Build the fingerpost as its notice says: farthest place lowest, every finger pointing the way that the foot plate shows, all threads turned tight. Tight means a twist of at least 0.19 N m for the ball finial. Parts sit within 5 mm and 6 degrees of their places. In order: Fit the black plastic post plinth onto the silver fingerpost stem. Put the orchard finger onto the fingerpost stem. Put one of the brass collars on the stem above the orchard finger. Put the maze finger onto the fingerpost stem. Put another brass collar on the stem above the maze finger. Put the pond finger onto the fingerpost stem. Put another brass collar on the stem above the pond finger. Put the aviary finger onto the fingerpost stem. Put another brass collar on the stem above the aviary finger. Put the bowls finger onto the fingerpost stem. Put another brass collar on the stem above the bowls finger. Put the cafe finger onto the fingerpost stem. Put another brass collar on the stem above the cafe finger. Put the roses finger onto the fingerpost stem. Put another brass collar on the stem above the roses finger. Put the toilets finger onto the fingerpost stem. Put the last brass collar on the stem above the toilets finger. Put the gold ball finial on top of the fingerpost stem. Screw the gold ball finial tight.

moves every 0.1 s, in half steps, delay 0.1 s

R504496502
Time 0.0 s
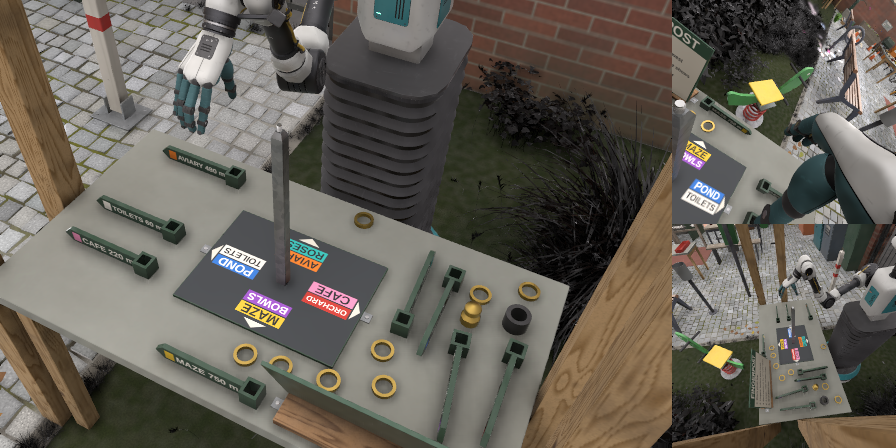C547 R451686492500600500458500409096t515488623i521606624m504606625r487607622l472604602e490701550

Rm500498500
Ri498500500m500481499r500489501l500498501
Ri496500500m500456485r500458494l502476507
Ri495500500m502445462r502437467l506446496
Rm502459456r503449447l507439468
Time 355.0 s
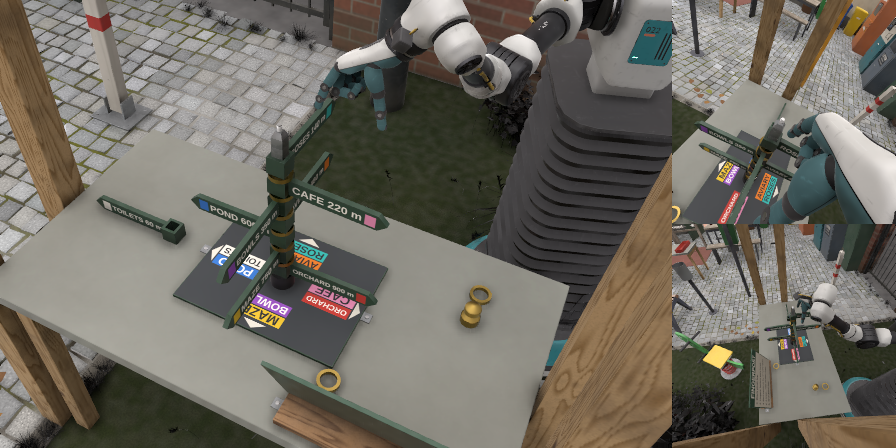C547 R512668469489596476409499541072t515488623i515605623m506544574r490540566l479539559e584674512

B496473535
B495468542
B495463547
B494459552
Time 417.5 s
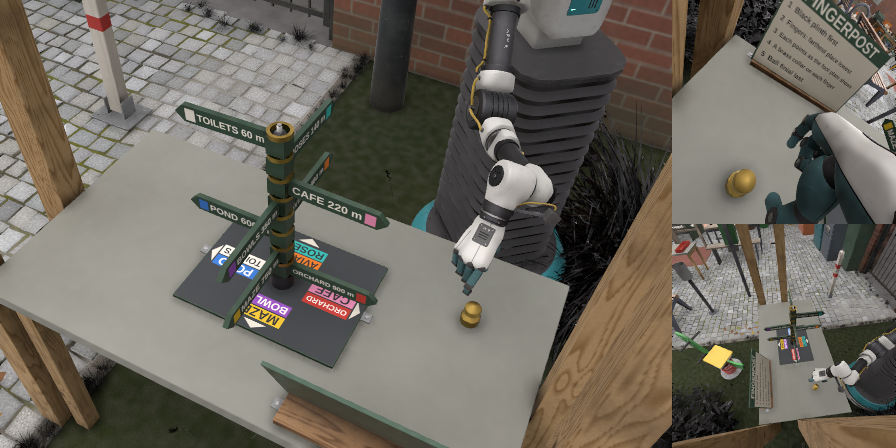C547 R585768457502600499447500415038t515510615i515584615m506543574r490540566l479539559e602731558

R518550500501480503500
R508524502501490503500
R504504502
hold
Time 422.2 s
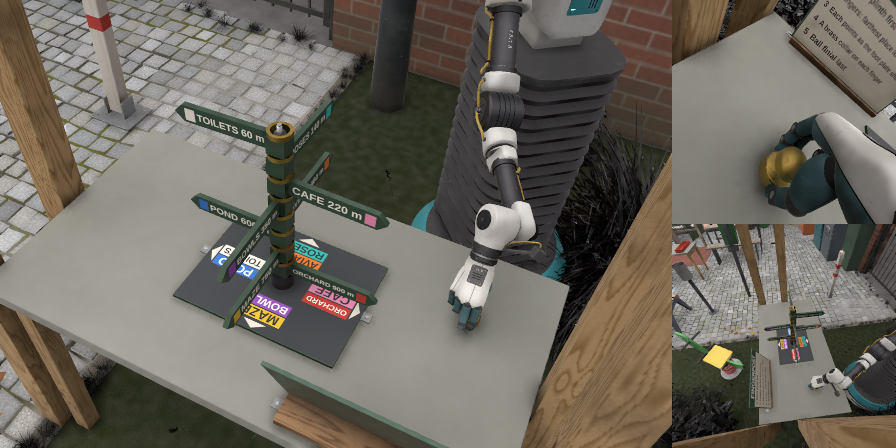C547 R586794457500600500456500410035t515521624i524571626m506571625r490540564l479540557e605731558

Rm500489497r500500497l501501498
Rt501520495r500500497l500500498
Rr500500497l500500498
R501492503
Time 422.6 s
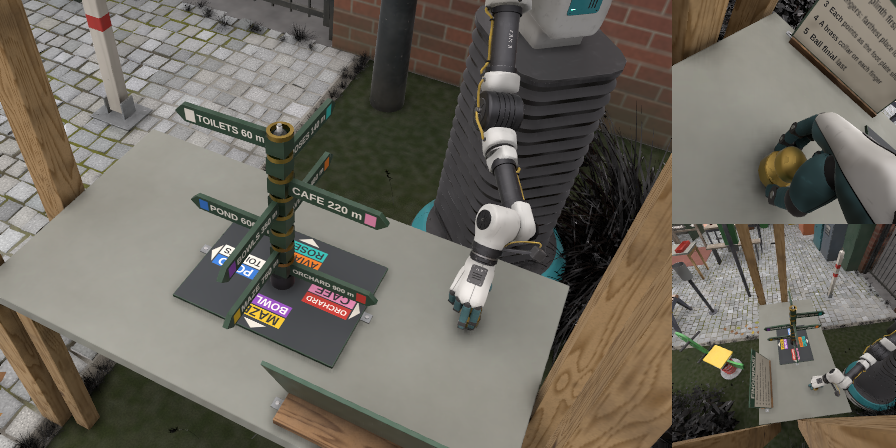C547 R586795457500600500456500410035t515521624i524571625m506571625r490540560l479540554e605731558

R501474503r500501497l500501498
R501450503
R502420501500496500500
R502402501502488501500r500501499l500501499
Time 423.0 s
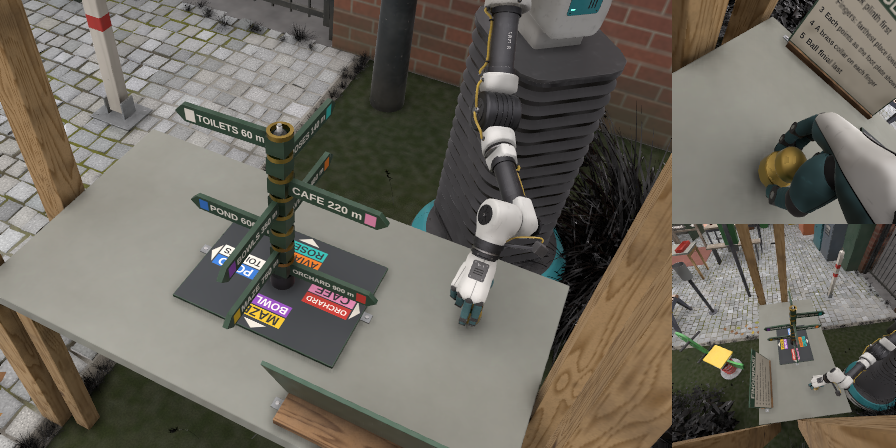C547 R586787457500600500457500410035t514521624i524571625m506571625r490541557l478541552e603732560

R503390499502478501500
R504386500502470501500
R504384500500464500500t502521495r499501499l500500499
R505384498500462500500
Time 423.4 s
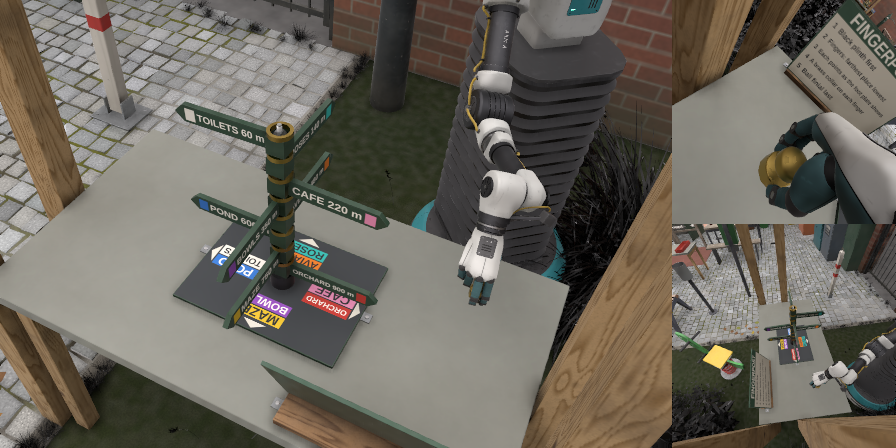C547 R587765457500600501475500403035t514521624i524571625m506571625r490542557l478542551e598731559

R506384496500462500500
R506384496500462500500
R504386497503464499500
R503386499501464498500
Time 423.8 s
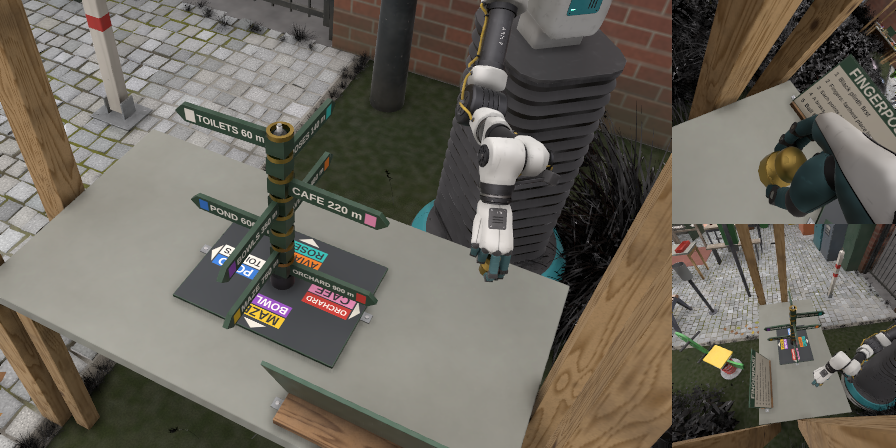C547 R588743456499600501501501400035t514521624i524571625m506571625r490542556l478541551e593724554

R501384498500462500500
R500386500500462500500
R500386500500462500500
R502388501500464500500
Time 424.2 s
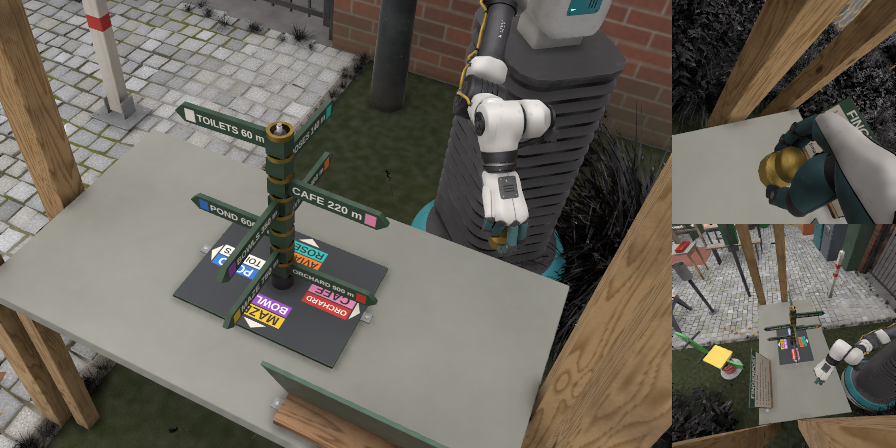C547 R587721455499600501527501404035t514521624i524571625m506571625r490542556l478541551e589711546

R504386502500462500500
R505386503499464497500
R504390504499466497500
R506402505498468499500
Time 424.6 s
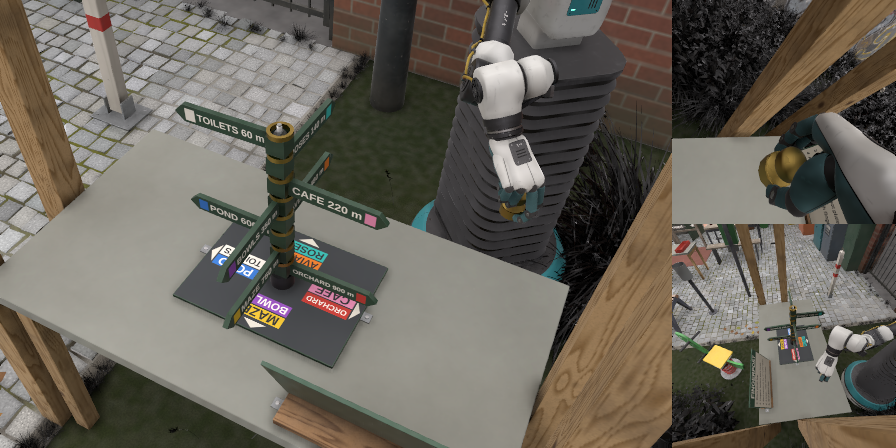C547 R588700455500600500551500414035t514521624i524571625m506571625r490542556l478541551e589695538

R509420504500474500500
R507440504500482500500t503521495r500501499
R504464504500490500500
hold
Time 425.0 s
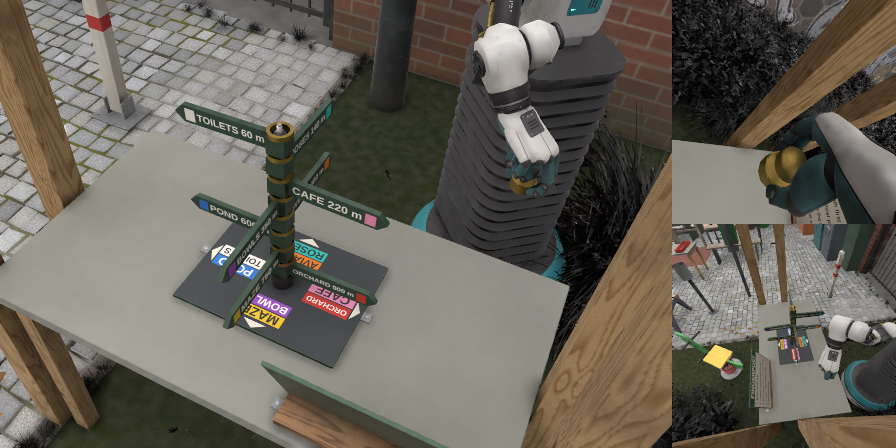C547 R589688455500600500563500422035t515521624i524571625m506571625r490543556l478542551e591683535

hold
R503494504
hold
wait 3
R504494506
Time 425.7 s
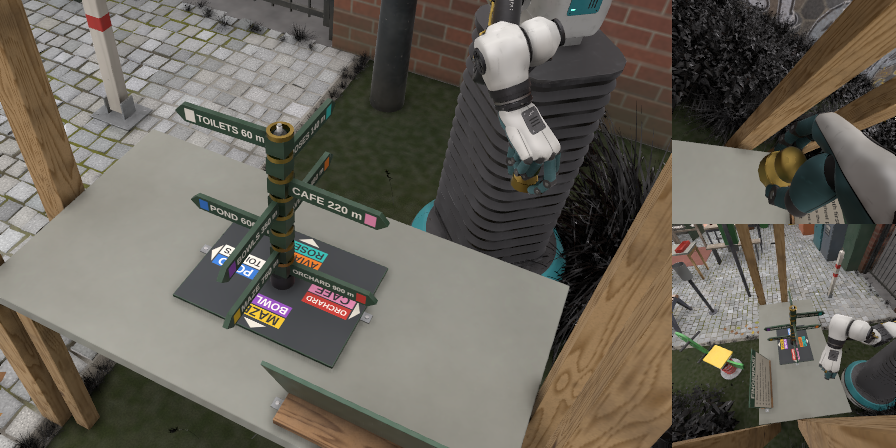C547 R589688455500600500563500422035t515521624i524571625m506571625r490543556l478542551e592683535

hold
hold
hold
R501490503
R500478504e497476501
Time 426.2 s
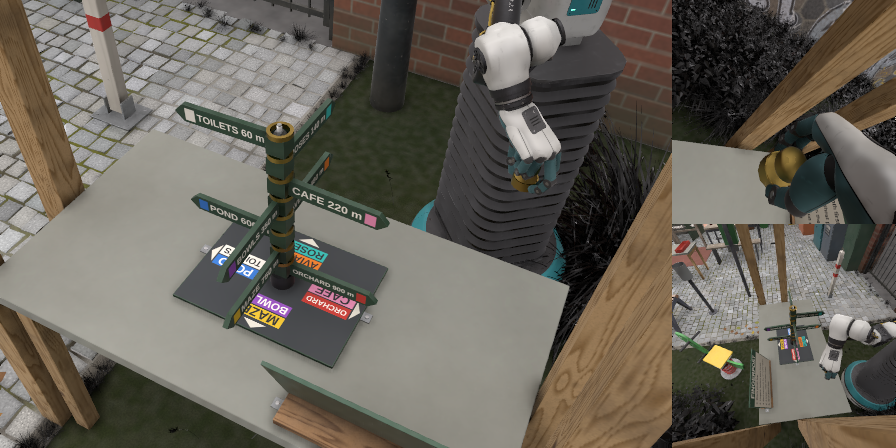C547 R589688455500600500563500422035t515521624i524571625m506570625r490543556l478542551e592683535

R502460505e498458504
R504444506498500499500e500442504
R504438506e503434504
R503440504e504432502
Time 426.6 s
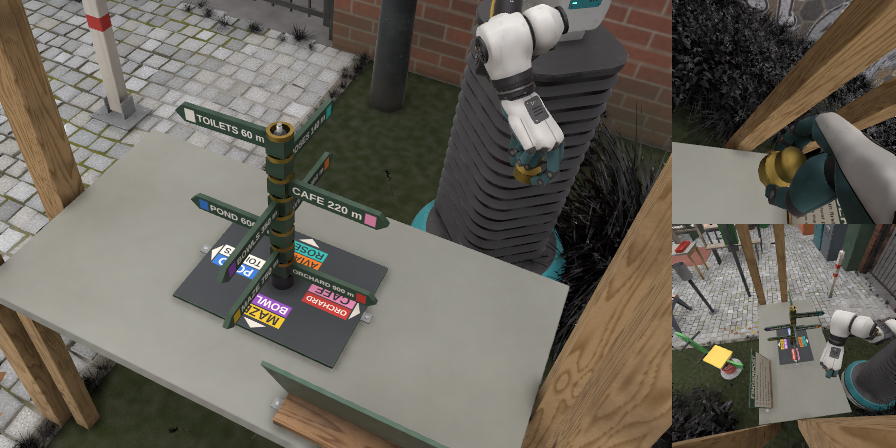C547 R589680455500600500563500422035t515521624i524571625m506570625r490543556l478542551e592673536

R501448503e504438502
R503456504e501448503
R503458504e501450503
R503456504e501450503
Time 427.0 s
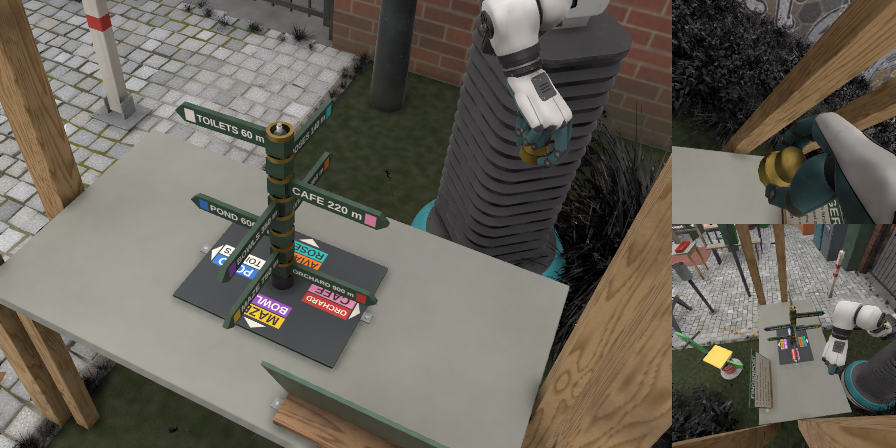C547 R589670455500600500563500422035t515521624i524571625m506570625r490543556l478542551e592662536

R503458504e499452502
R503460504e499456502
R503468504e498462504
hold
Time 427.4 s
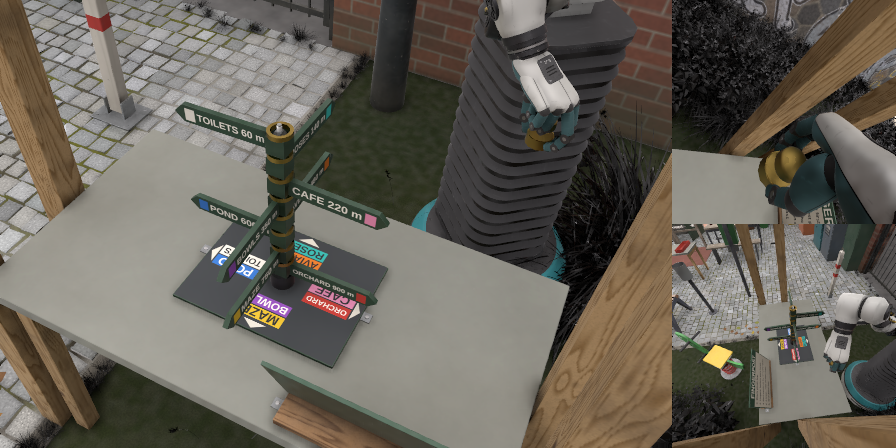C547 R589662455500600500563499422035t515521624i524571625m506570625r490543556l478542551e592654537

hold
hold
hold
hold
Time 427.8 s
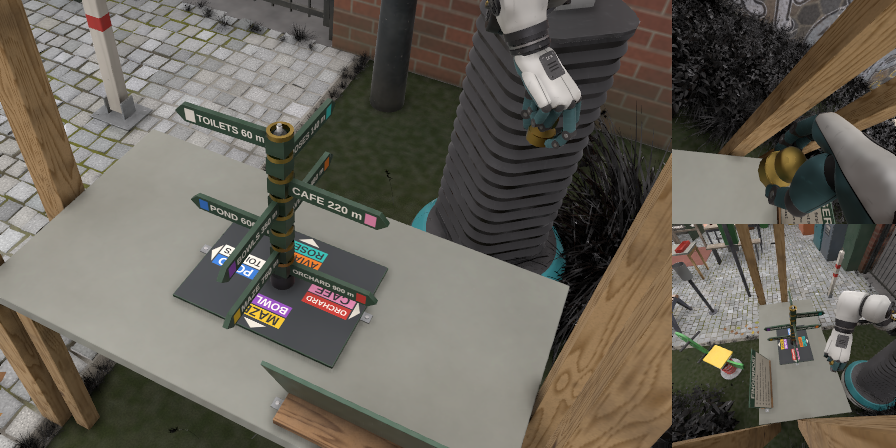C547 R589662455500600500563500422035t515521624i524571625m506570625r490543556l478542551e592654537

hold
B502499497
B506495487
B513488472
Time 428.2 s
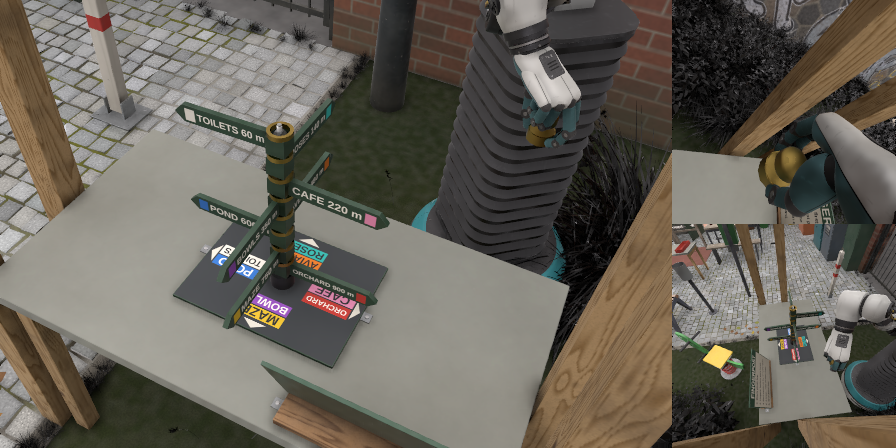C547 R588662455500600500562500422035t515521624i524571625m506570625r490543556l478542551e590654537

B520482458
B526477446
B530472437
B533469431
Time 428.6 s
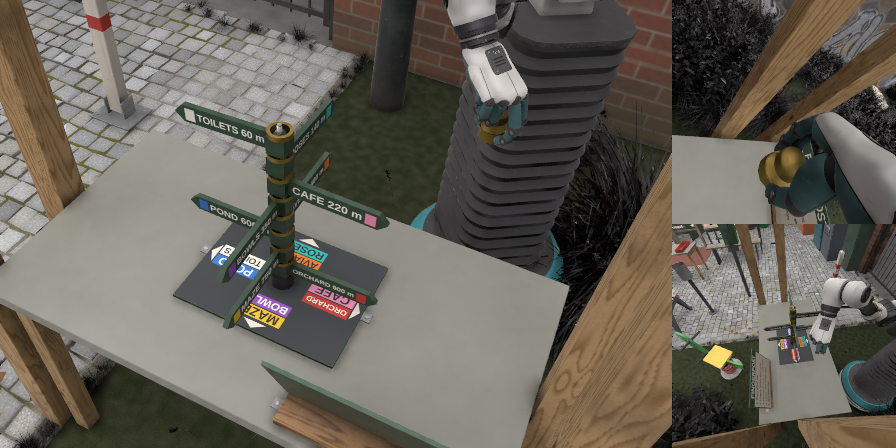C547 R558662455500600500551500414035t515521624i524571625m506570625r490543556l478542551e569654535

R504492504500500500500 B534468427
B533468426
B532470430
B530472436
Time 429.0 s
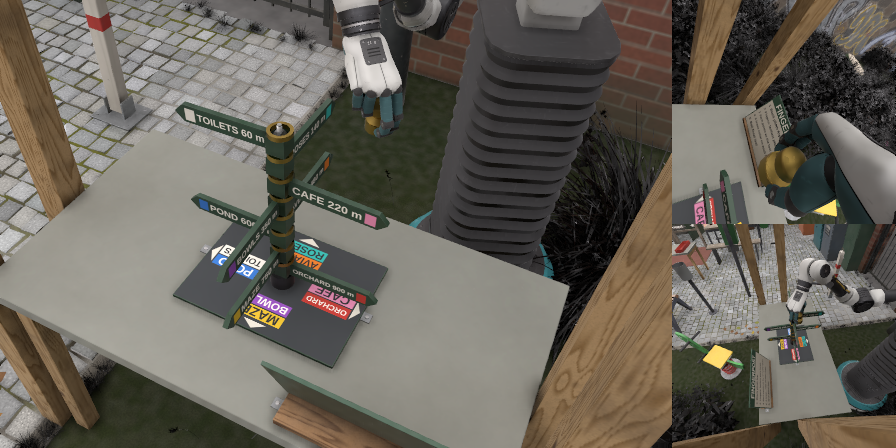C547 R512662462500600500531500405035t515521624i524571625m506570625r490543556l478542551e540654539

B525476445
R509492504 B520481456
B514488469
B508494485
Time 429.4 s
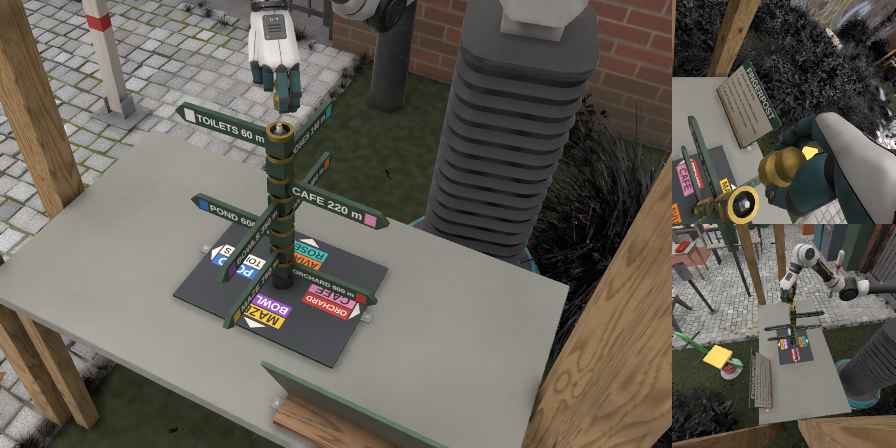C547 R480662474500600500516500401035t515521624i524571625m506570625r490543556l478542551e523655544

hold
Ri497488497m501491497
hold
hold
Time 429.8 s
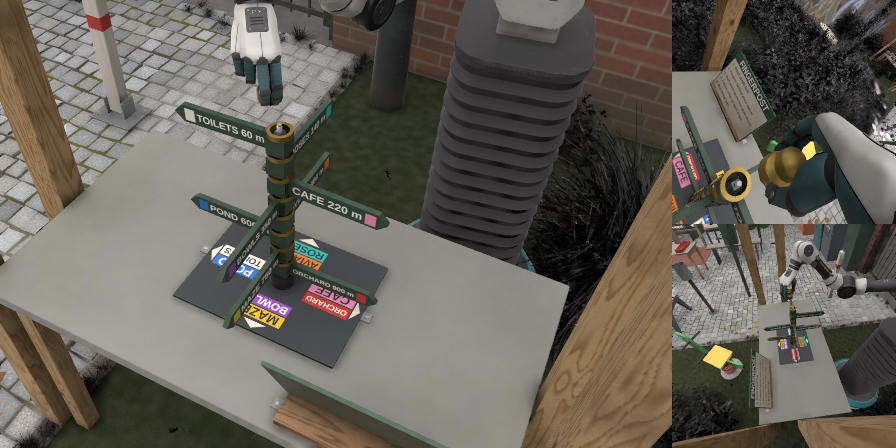C547 R479661475500600500515500401035t515521624i524571625m507571625r490543556l478542551e522654544

hold
hold
hold
hold
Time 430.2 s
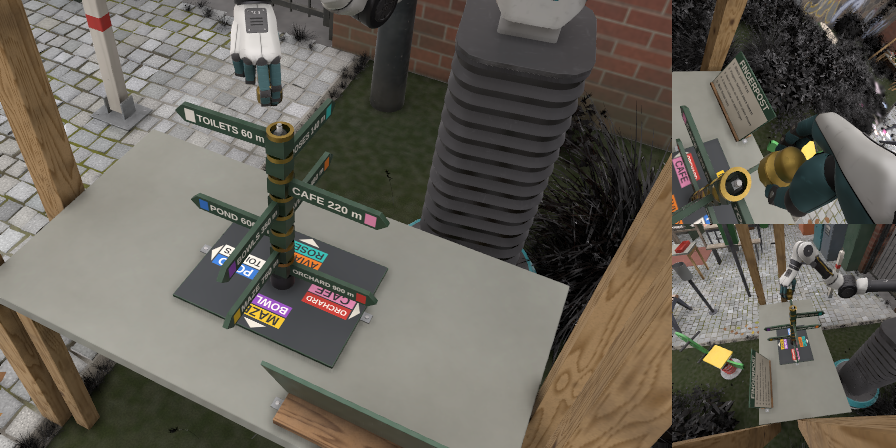C547 R477662475500600500515500401035t515521624i523571625m507571625r490543556l478542551e522654544

hold
hold
R504496504
R506502505500494500500
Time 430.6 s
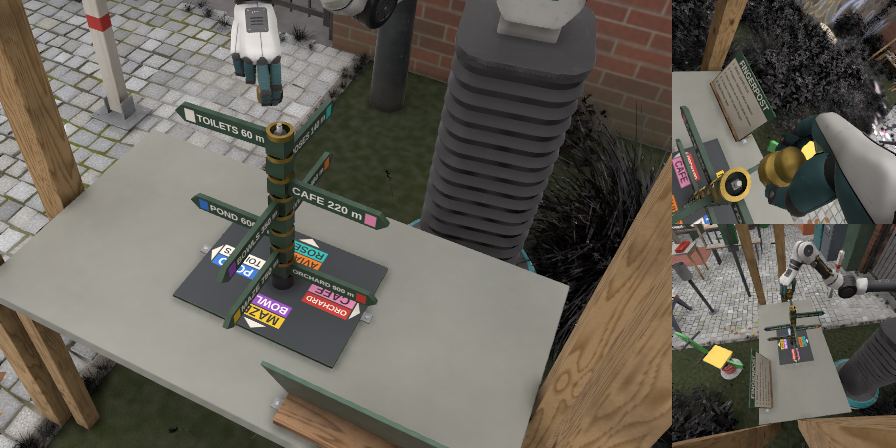C547 R478662475500600500515500401035t515521624i523571625m507571625r490543556l478542551e522654544

R509510509500486500500
R510520512500478500500
R511526514499474502500
R512526517500472500500t501521495i499489498
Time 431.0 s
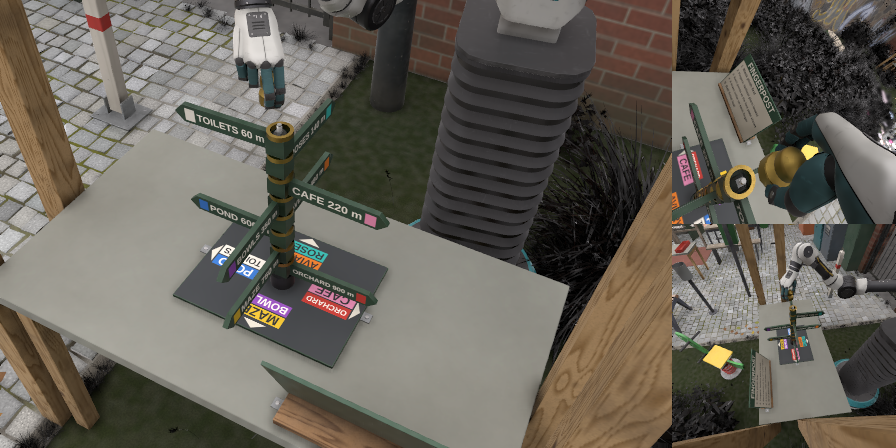C547 R479665477500600500526500403035t515521624i523571625m507571625r490543556l478542551e521657546

R515522519500474500500
R516524517500478500500
R514524512500486500500
R510514507500492500500
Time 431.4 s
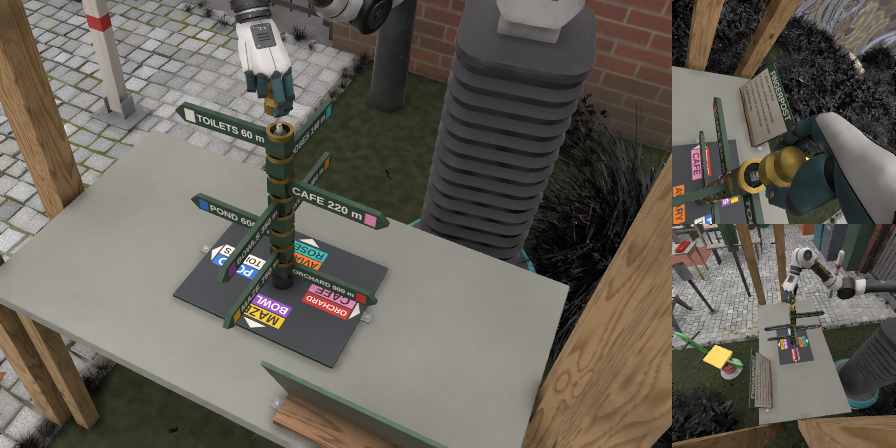C547 R481672479500600500542500409035t515521624i524571626m507571625r490543556l478542551e520661548

R506502505
hold
hold
hold
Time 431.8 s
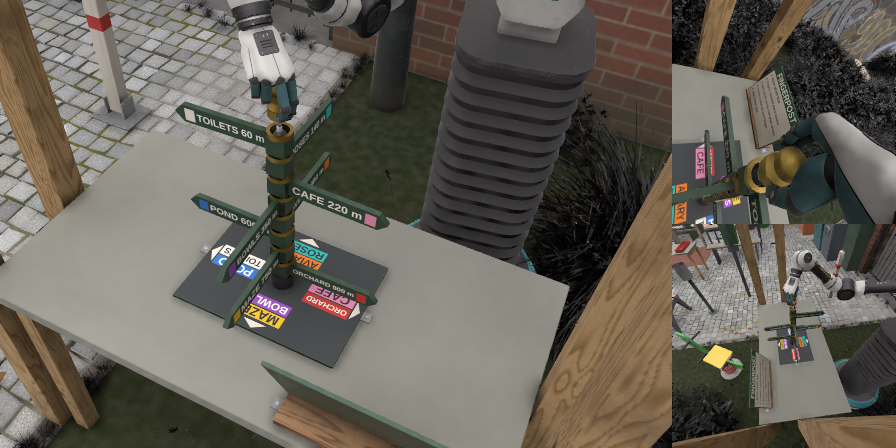C547 R481674480500600500544500410035t515521624i524571626m507571625r490543556l478542551e519662549

R504504502
R503516499
R503522499
R504516500
R505512503
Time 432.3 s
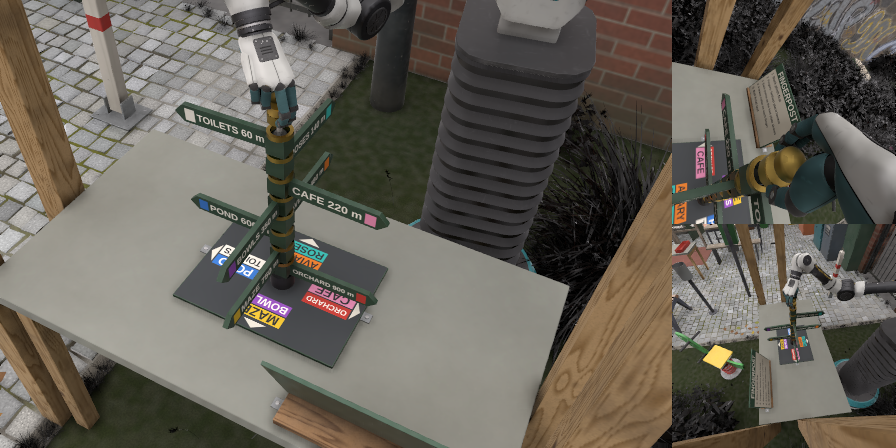C547 R481677479500600500544500410035t515521624i524571626m507571625r490543556l478542551e519664549

R504508504
R503508504
R504508502
R504504502
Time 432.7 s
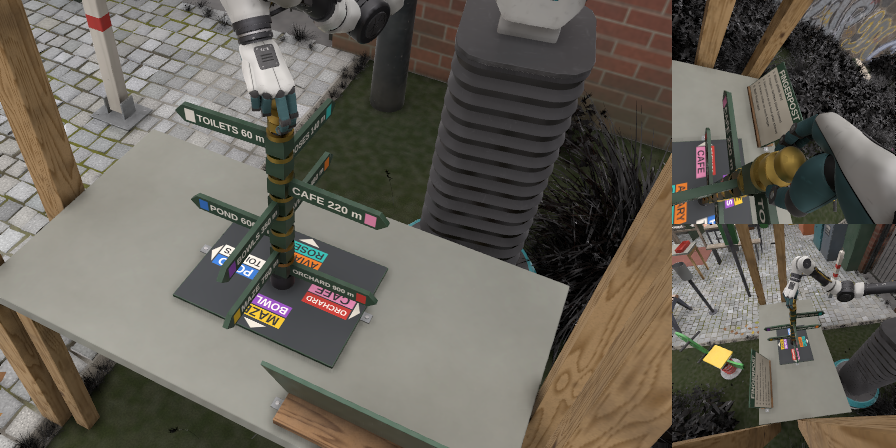C547 R481680479500600500544500410035t514521624i524571626m507571625r490543556l478542551e519666550

hold
hold
R503498504500516500500
R503498504500536500500
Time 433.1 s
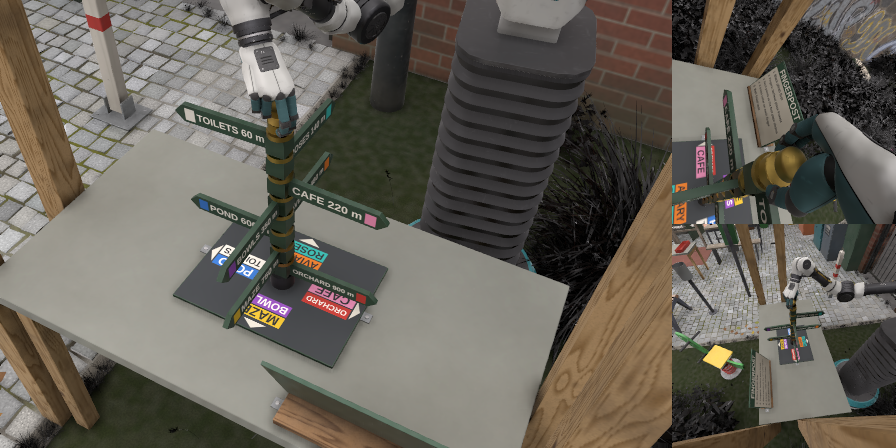C547 R481681479500600500540500409035t514521624i524571626m507571625r490543556l478542551e519667551

R503500504502564501500t504521494m499491497
R501500503502586501500
R501500503500600500500
R501498503500604500500
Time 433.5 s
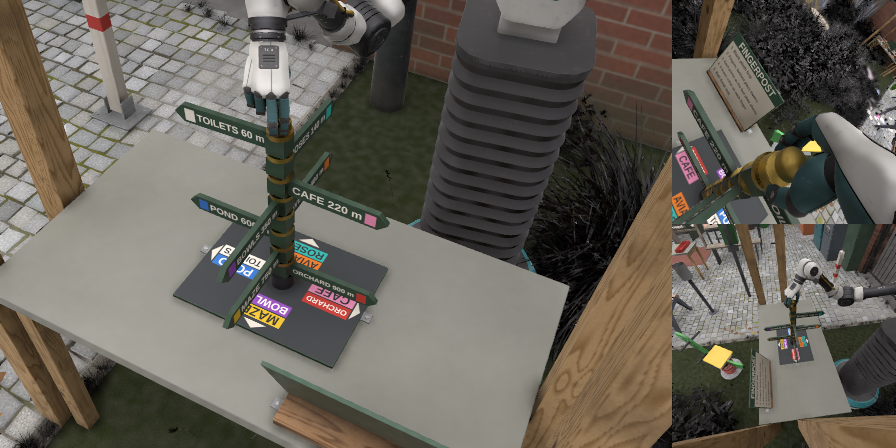C547 R481681480500600500488500401035t515521624i524571626m506571625r490543556l478542551e522679554

R504498502500604500500
R504498502502606501500
R504498502502602501500
R501498503502604501500
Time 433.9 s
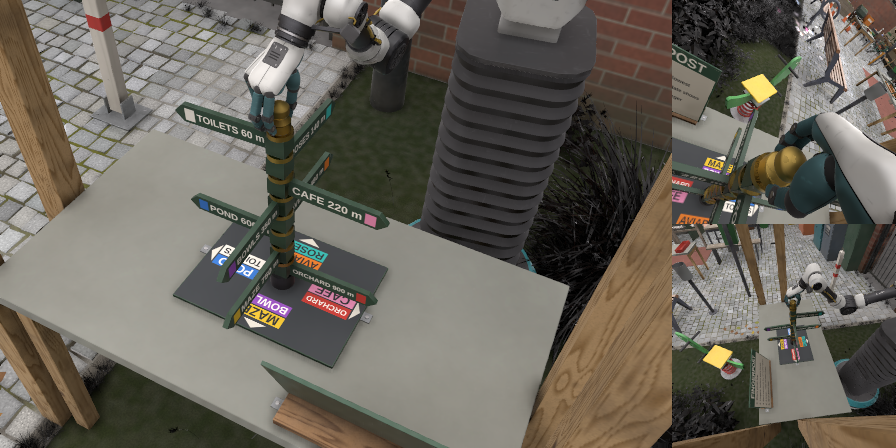C547 R481681480500600500425500434035t515521624i524571626m506570625r490543556l478542551e534683546

R501498503502604501500
R503498504502602501500
R504498502502602501500
R504498502502602501500
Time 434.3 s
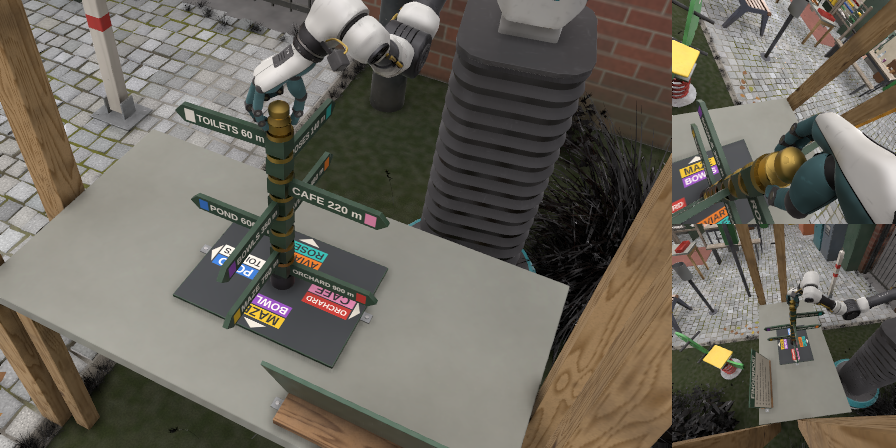C547 R481681480500600499400500499035t515520624i524570626m506570625r490543556l478542551e543676537

R503498504502588501500
R503496504502570501500
R501496503500560500500
R501498503500548500500
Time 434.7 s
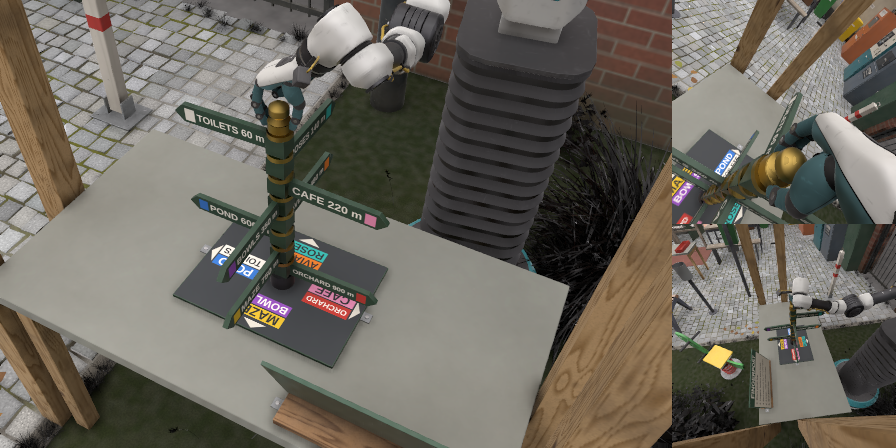C547 R481681480500600500413500550035t514520624i524570626m506570625r490543556l478542551e545661531

R503496504500526500500
hold
hold
R502496501501484498500t504517497i499493498m500494499
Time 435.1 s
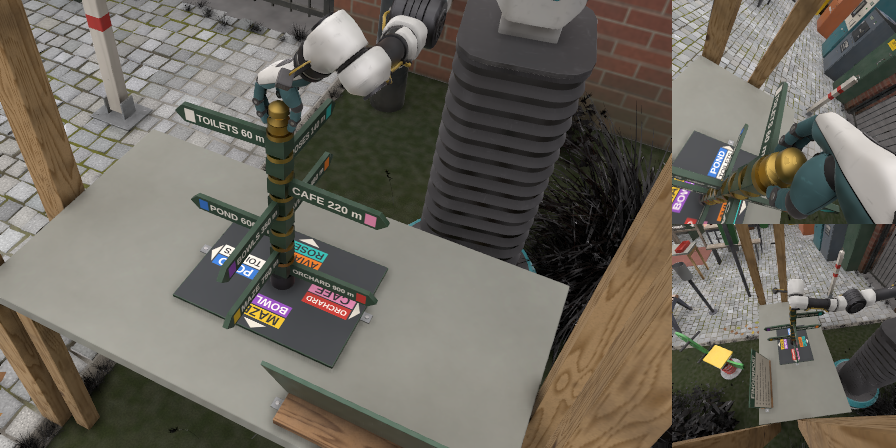C547 R481681480499600500420499559035t513520624i524570626m506570625r490543556l478542551e545656530

R504494500501466498500t501506500i500498500m500498500
R504494500500446500500t500499500i500501500m500501500
R504496500500432500500t499497500i500503500m500503500
R504496500500424500500t499495499i500504499m500505499
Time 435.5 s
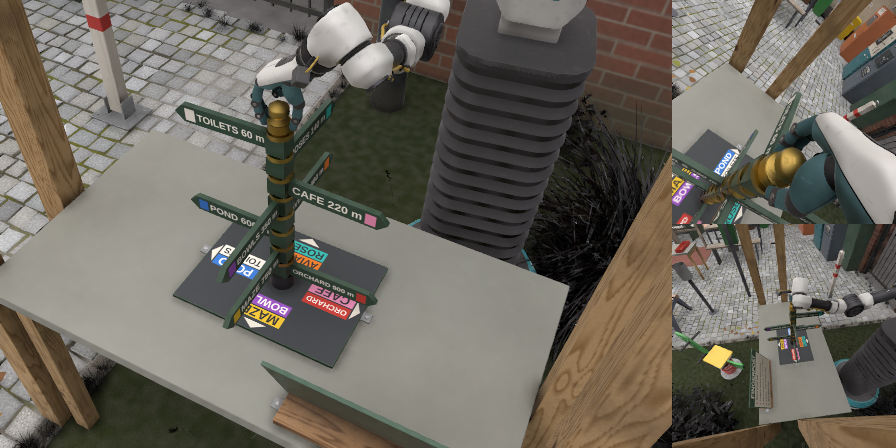C547 R481681480500600500405500530039t514518624i524572626m506572625r490543556l478542551e545669533

R504496500500410500500t500495500i500507500m500507500r500498504l501499504
R504496502500396500500t501498500i500506500m500505500r500499503l500499503
R503496504500388500500t501500500i500503500m500502500r500498507l501498506
R503494504500386500500t501502500r500499504l500499503
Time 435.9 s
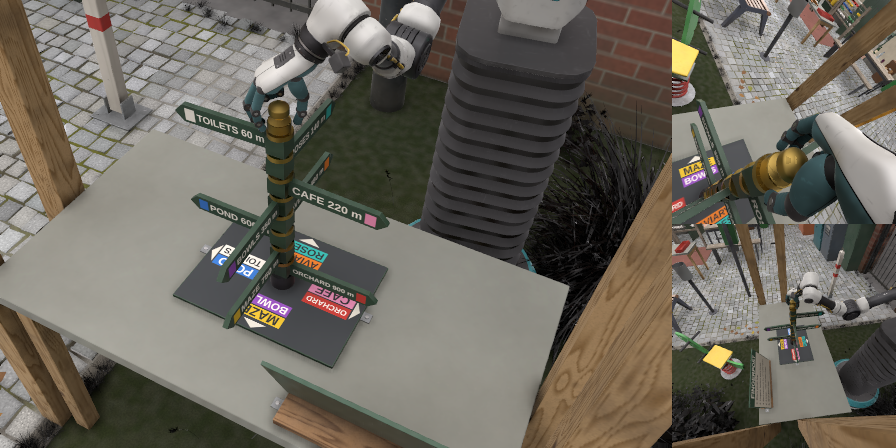C547 R481681480500600500407500462049t514514624i524579625m506578625r490541560l478540554e540681541

R504496502500386500500i500499500
R504496502500384500500r500500502l500500502
R504496502499386497500r500500502
R504496502499386497500r500500502
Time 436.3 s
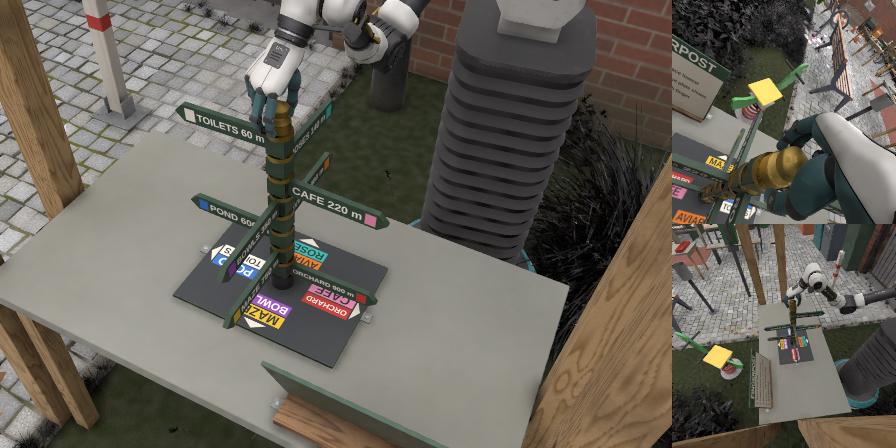C547 R482681480499600501463500407047t515516624i524578625m506578625r490540564l478539558e527682552

R504494502499386497500r500500502l501500502
R504494502499390497500r500500502
R504494502499410497500
R504496502498434499500
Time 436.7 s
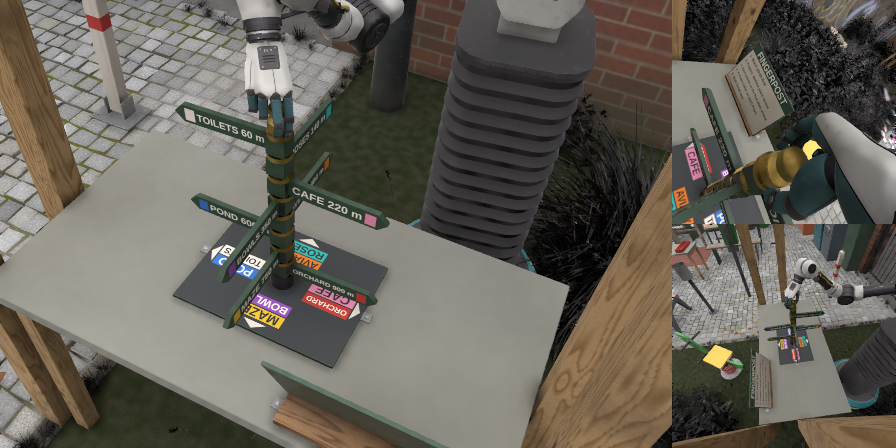C547 R482681480500600500535500406047t515516624i524578625m506578625r490540566l479539560e520669551

R503496504500448500500
R503496504500452500500
R503494504500460500500
hold
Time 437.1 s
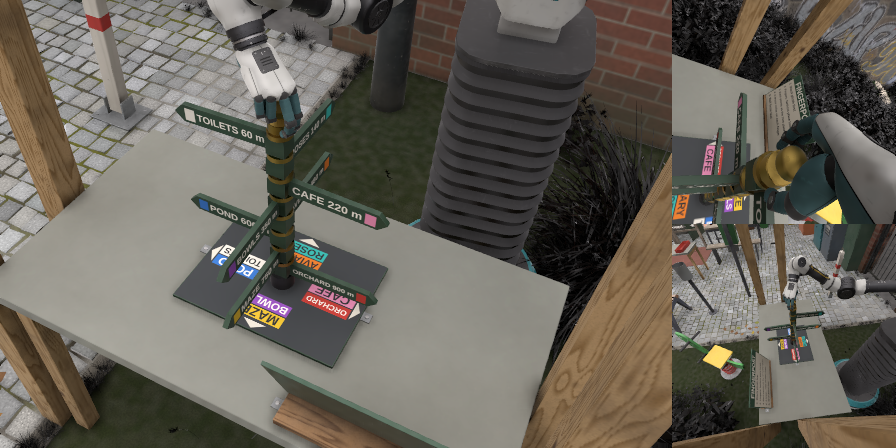C547 R481681480500600500564500423047t515516624i524578625m506578625r490540566l479539560e520655546

hold
R504496504499500502500
hold
R505496503500500500500
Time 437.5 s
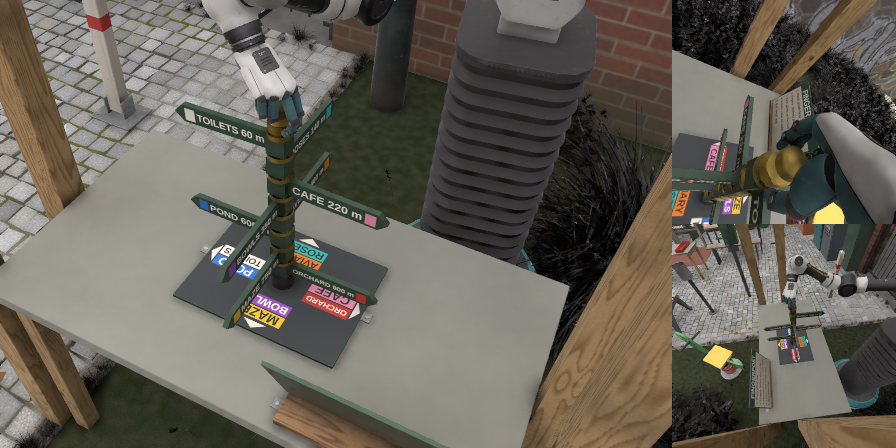C547 R481681480500600500567500425047t515516624i524578625m506578625r490540566l479539560e520654546

hold
R505496503
Rt500504500i500495500m500496500
R504498504500502500500
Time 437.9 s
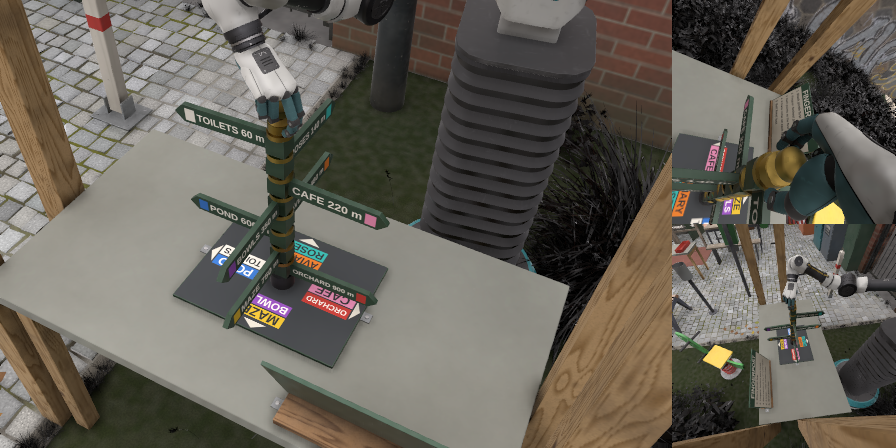C547 R481681480500600500566500425045t515517624i524577625m506577625r490540566l479539560e520653546

R504498504500504500500t500504500i500495500m500495500
R503498504500510500500t500504500i500495500m500496500
R503496504499518502500i500499500m500496500
R503498504499536502500t500501500i499498500m500499500
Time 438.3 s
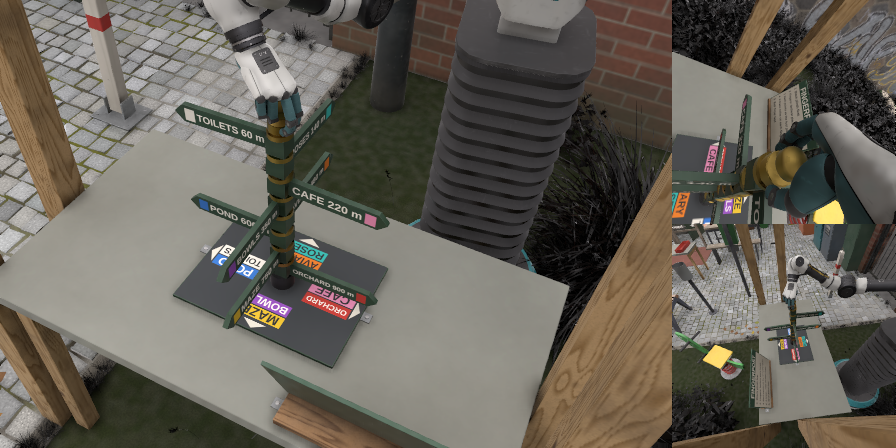C547 R481681480500600500561500421038t515520624i524573626m506573625r490540566l479539560e520657547

R503498504500554500500t501509499i499494499m500496499r500500498l500500498
R503498504500564500500t502516497i499490498m500492498r500500497
R503498504500574500500t502519496i499489498m500491497l501500497
R504498502500594500500t502520495i498487497m500489496r500500497
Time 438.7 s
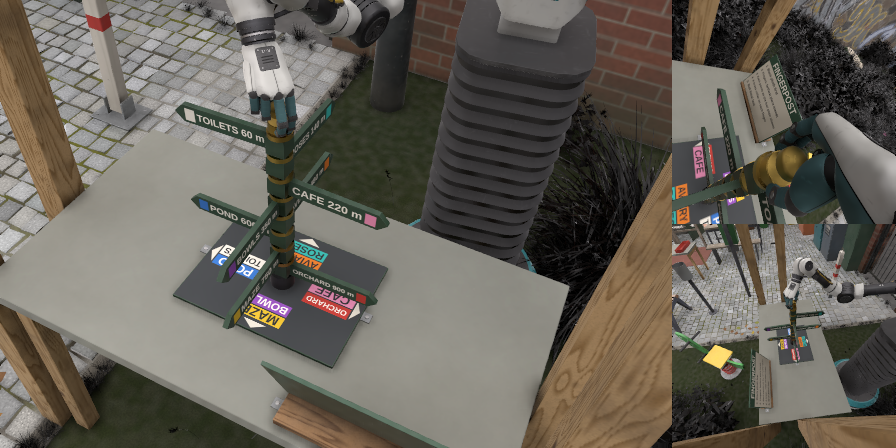C547 R481681480500600500523500403035t515522624i525572626m506572625r490540563l479539557e520672553

R504498502500610500500r500500497l501501497
R504496502500616500500
R504496502500614500500m499489497r500500497l500500498
R504496502500616500500l500500498
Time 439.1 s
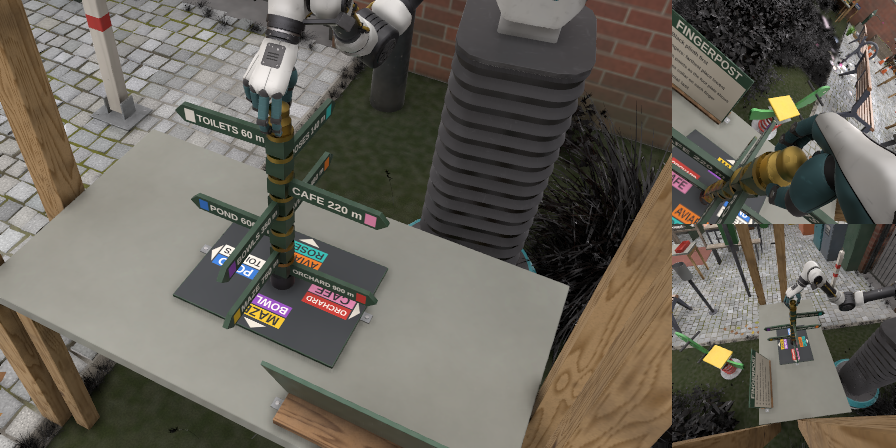C547 R482681480500600500448500414035t515522624i524572626m506572625r490540560l479540555e529683551

R504496502502618501500r500501497l500500498
R502496501502618501500
R501496503502616501500m500490497r500501498l500501498
R503496504502612501500
